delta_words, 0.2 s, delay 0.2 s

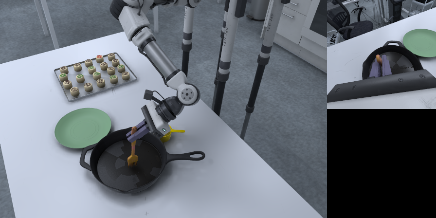R -101 676 597, -79 55 -26, -33 -1 95, 6. Base. Camera 1590, 0 68 73, 100 0 0

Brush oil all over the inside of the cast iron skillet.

R right 24 down 2 near 87 tipnear 1 close 6 B500500500
